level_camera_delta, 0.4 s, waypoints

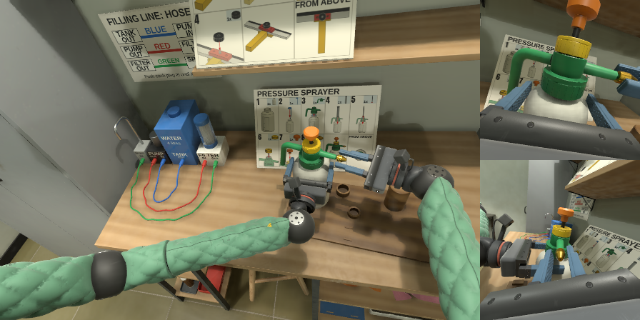R 164 603 504, -86 0 52, 47 -41 78, 27. L 89 659 546, 33 -1 95, 95 0 -33, 104. Base. Camera 842, -14 73 67, 98 19 0

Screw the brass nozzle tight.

R500500500590500446500 L500503500499500500486 B500500500
